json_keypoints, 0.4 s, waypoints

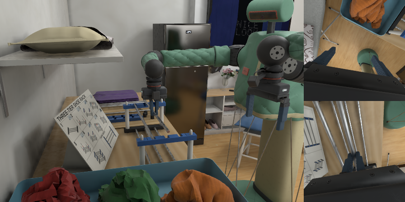R 746 104 189, 0 2 -100, -100 5 0, 11. L 529 563 305, 0 0 -100, 13 -99 0, 110. Base. Camera 1060 1151 590, -27 -92 -30, -96 28 -1
{"right": {"points": [746.0, 102.4, 308.9, 762.0, 103.7, 188.9, 730.8, 105.2, 188.9]}, "left": {"points": [529.0, 562.8, 425.2, 537.1, 498.1, 305.3, 520.8, 627.1, 305.1]}, "base": [0.0, 0.0, 0.000]}

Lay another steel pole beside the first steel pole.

{"right": {"points": [747.5, 95.8, 290.9, 757.5, 100.6, 171.0, 737.2, 101.6, 171.1]}, "left": {"points": [529.2, 562.4, 425.3, 537.2, 497.7, 305.4, 520.9, 626.7, 305.2]}}
